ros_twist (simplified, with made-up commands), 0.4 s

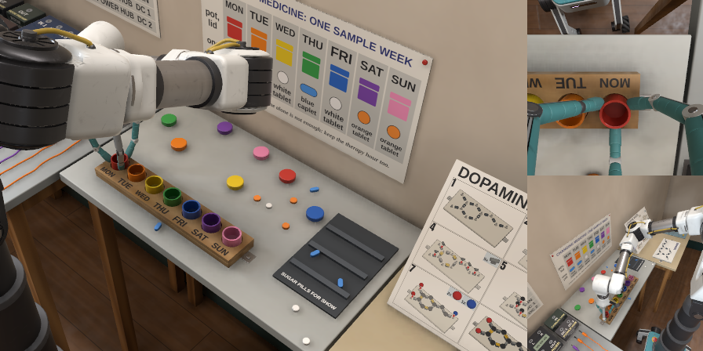R 427 84 837, 1 0 -100, 64 77 0, 32, tips 0 -22 198, 18 12 199, -20 12 199. Base. Camera -352 -718 1805, 64 36 -68, 51 -86 2

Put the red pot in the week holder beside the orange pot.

twist: {linear: {x: 0.000, y: 0.000, z: 0.000}, angular: {x: 0.00, y: 0.00, z: 0.00}}
gripper: {position: 0.041}
thumb: {thumb_x: 0.000, thumb_y: -0.052, thumb_z: 0.012}
index: {index_x: 0.063, index_y: 0.035, index_z: 0.018}
middle: {middle_x: -0.062, middle_y: 0.038, middle_z: 0.018}
cmd_vel: {linear: {x: 0.000, y: 0.000}, angular: {z: 0.000}}
